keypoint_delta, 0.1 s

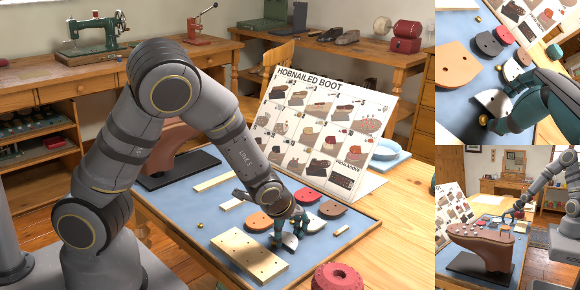R 156 587 738, 0 100 0, 77 0 64, 50, tips 13 8 105, 17 71 106, 4 71 105. Base. Camera 609, 0 43 90, 100 1 0

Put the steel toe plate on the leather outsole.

R498499503496500497503500503t500499500i500500500m500500500 B500500500
